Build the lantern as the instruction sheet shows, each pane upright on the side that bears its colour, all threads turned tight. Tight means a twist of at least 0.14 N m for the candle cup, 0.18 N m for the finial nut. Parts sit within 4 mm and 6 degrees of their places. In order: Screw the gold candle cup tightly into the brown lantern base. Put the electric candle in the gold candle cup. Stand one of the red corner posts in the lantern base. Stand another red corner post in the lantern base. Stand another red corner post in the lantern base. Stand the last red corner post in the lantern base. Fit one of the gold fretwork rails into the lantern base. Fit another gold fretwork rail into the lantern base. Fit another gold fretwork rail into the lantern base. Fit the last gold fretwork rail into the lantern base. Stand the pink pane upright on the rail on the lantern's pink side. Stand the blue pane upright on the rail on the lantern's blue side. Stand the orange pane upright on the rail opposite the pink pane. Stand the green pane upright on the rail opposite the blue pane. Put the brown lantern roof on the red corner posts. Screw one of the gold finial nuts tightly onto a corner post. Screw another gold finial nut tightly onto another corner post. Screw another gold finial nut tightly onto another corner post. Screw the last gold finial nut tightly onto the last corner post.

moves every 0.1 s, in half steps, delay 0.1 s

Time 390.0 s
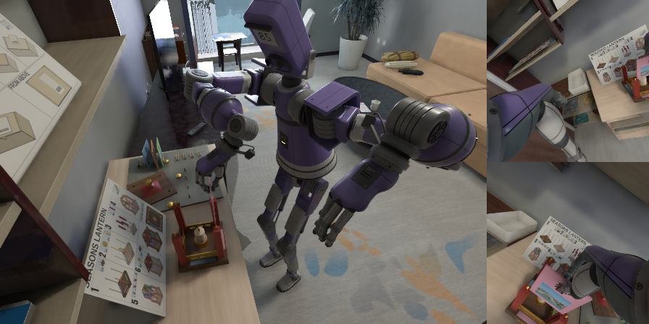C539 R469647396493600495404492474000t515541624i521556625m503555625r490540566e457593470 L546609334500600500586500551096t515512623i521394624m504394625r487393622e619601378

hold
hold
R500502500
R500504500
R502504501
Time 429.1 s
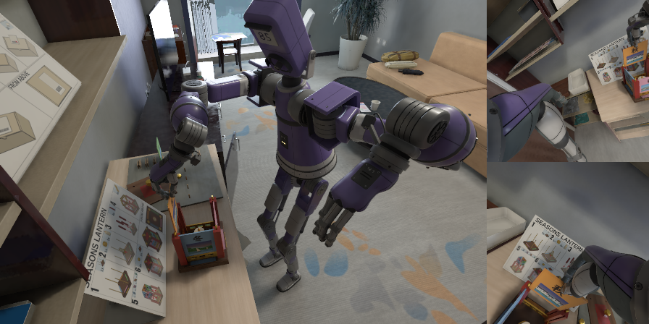C539 R437646391502600499403502477000t515539625i521554625m504554625r490540566e453603473 L546609334500600500586500551096t515512623i521394624m504394625r487393622e619601378

R495498497508500497500
R496500498
hold
hold
hold
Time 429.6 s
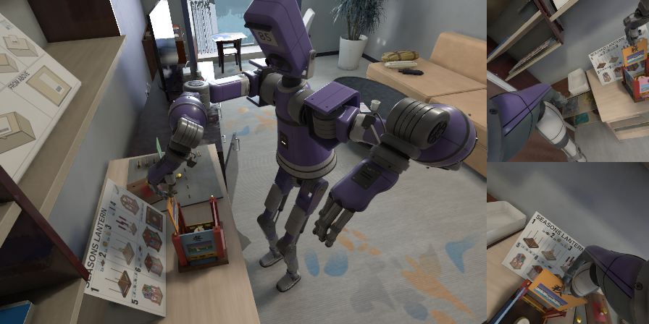C539 R436646390503600502403504477000t515539625i521554625m504554625r490540566e454603471 L546609334500600500586500551096t515512623i521394624m504394625r487393622e619601378

hold
R498502499
hold
R498504499
R497504501
hold
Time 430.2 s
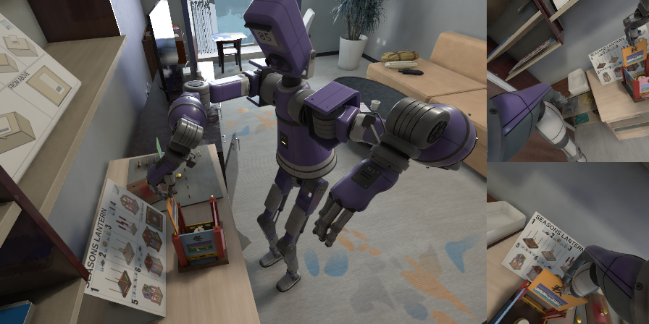C539 R436647390503600502403503477000t515539625i521554625m504554625r490540566e454603471 L546609334500600500586500551096t515512623i521394624m504394625r487393622e619601378

R497502501
hold
hold
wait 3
R501498498504500502500
R504494497504502504500
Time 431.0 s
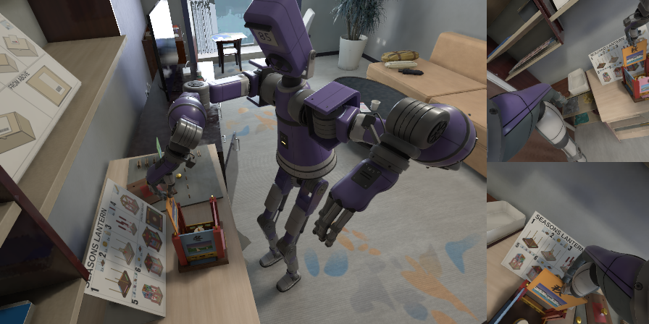C539 R435647390503600502403503477000t514539625i521554625m504554625r490540566e455603471 L546609334500600500586500551096t515512623i521394624m504394625r487393622e619601378

R506496496505502507500
R507498499505502507500
R504500500
hold
hold
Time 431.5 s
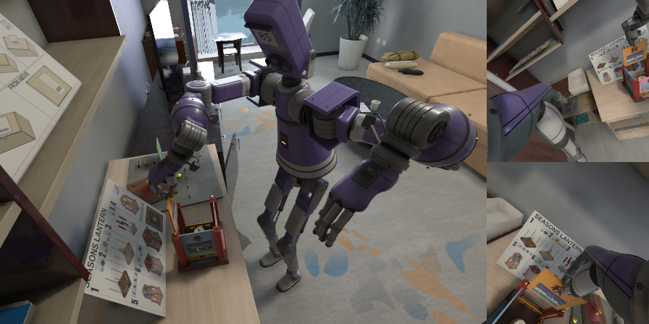C539 R436646390499600506402500478000t514539625i521554625m504554625r490540566e456602468 L546609334500600500586500551096t515512623i521394624m504394625r487393622e619601378

hold
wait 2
R501502503
R501504503
R500504500
hold
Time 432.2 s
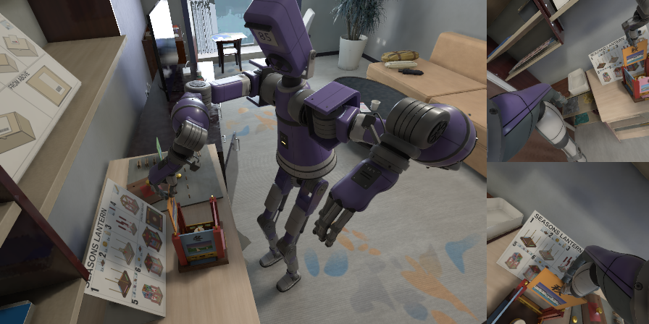C539 R436647390499600506402500478000t514539625i521554625m504554625r490540566e456602469 L546609334500600500586500551096t515512623i521394624m504394625r487393622e619601378

R500502500
hold
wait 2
R499498497503500499500
R499496497505500498500
R499496497507500499500
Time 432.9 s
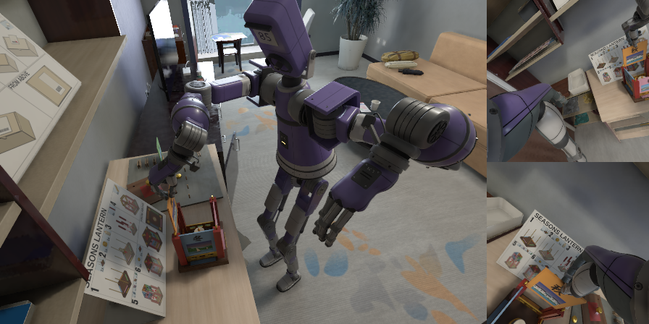C539 R436647390499600507402501478000t515539625i521554625m504554625r490540566e457602468 L546609334500600500586500551096t515512623i521394624m504394625r487393622e619601378

R499498497507500499500
R498500499
hold
hold
hold
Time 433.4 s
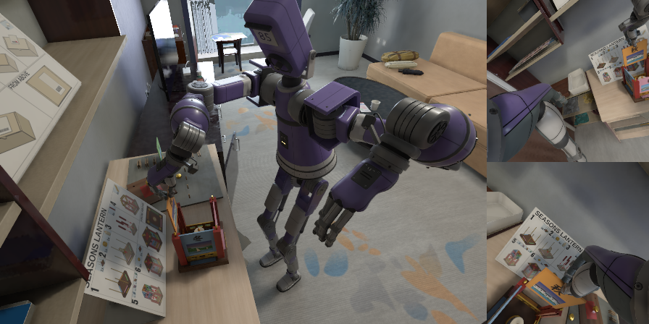C539 R436646390500599511402502478000t515539625i521554625m504554625r490540566e458602466 L546609334500600500586500551096t515512623i521394624m504394625r487393622e619601378

hold
R500502500
R501504503
hold
R499504502
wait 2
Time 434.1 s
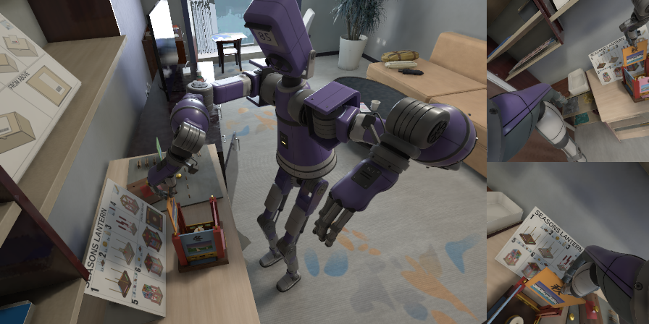C539 R436647390500599511402502478000t514539625i521554625m504554625r490540566e458602467 L546609334500600500586500551096t515512623i521394624m504394625r487393622e619601378

hold
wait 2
R501496498503500499500
R502494496504500500500
R503494495506498501500
R500498496508498502500
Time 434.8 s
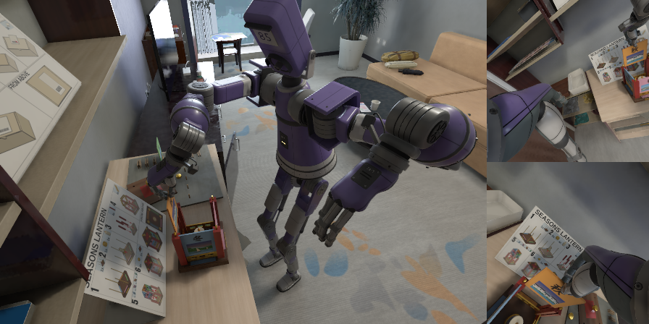C539 R436646390500599513402503478000t514539625i521554625m504554625r490540566e460602465 L546609334500600500586500551096t515512623i521394624m504394625r487393622e619601378

hold
hold
hold
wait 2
R500504500
R498506499
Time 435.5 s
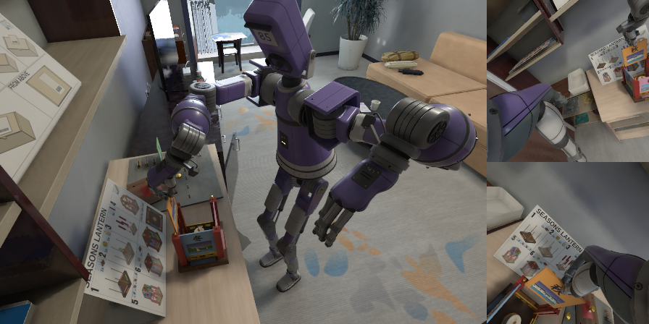C539 R436646390499599516403503478000t514539625i521554625m504554625r490540566e461602464 L546609334500600500586500551096t515512623i521394624m504394625r487393622e619601378

R498506499
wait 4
R500502500
hold
hold
R500502500
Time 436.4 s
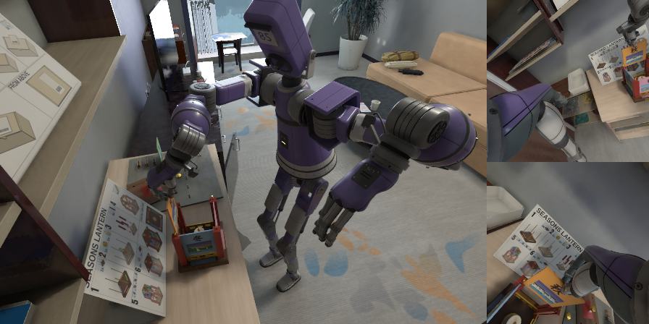C539 R436647390499599516403503478000t514539625i521554625m504554625r490540566e461602464 L546609334500600500586500551096t515512623i521394624m504394625r487393622e619601378

hold
R501502503
R500502504
hold
R501500503
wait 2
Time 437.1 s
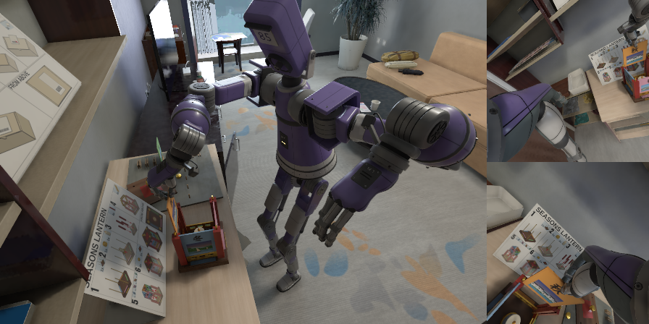C539 R436647391499599516403503478000t514539625i521554625m504554625r490540566e460602465 L546609334500600500586500551096t515512623i521394624m504394625r487393622e619601378

hold
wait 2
R498494499
R498490499503500499500
R496492498505500498500
R496498496508500497500
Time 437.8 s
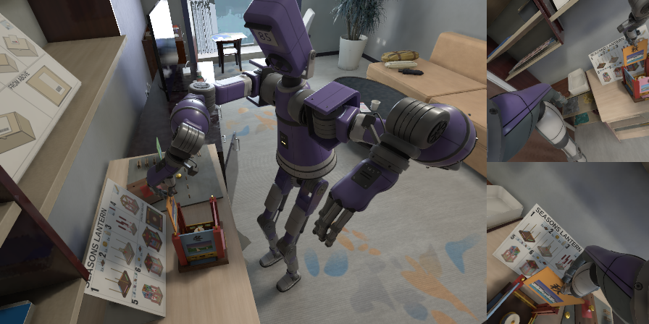C539 R436646391500598517403504478000t514539625i521554625m504554625r490540566e461602464 L546609334500600500586500551096t515512623i521394624m504394625r487393622e619601378

R496500496508500497500
R497502496508500497500
hold
hold
hold
